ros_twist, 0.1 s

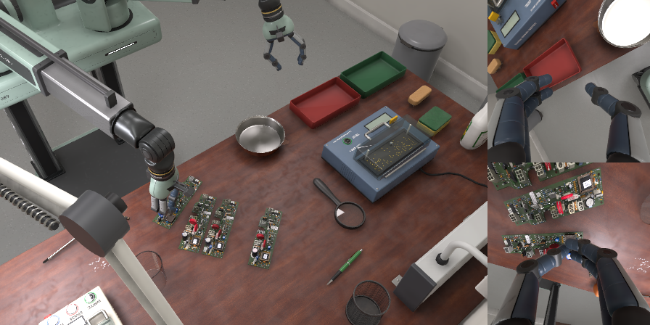R 648 -2 67, 0 0 -100, 44 -90 0, 0, tips 0 -8 144, 12 3 144, -12 10 147. L 497 527 180, 38 15 -91, -51 -79 -34, 50, tips 0 34 146, 12 -33 147, -12 -33 147. Camera 1271 -250 1071, -49 38 -79, 61 79 1

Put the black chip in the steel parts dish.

right_twist: {linear: {x: -0.028, y: 0.135, z: 0.044}, angular: {x: 0.18, y: -0.13, z: 0.18}}
right_gripper: {position: 0.000}
right_thumb: {thumb_x: 0.000, thumb_y: 0.000, thumb_z: 0.000}
right_index: {index_x: 0.000, index_y: 0.000, index_z: 0.000}
right_middle: {middle_x: 0.000, middle_y: 0.000, middle_z: 0.000}
left_twist: {linear: {x: 0.000, y: 0.000, z: 0.000}, angular: {x: 0.00, y: 0.00, z: 0.00}}
left_gripper: {position: 0.050}
left_thumb: {thumb_x: 0.000, thumb_y: 0.000, thumb_z: 0.000}
left_index: {index_x: 0.000, index_y: 0.000, index_z: 0.000}
left_middle: {middle_x: 0.000, middle_y: 0.000, middle_z: 0.000}
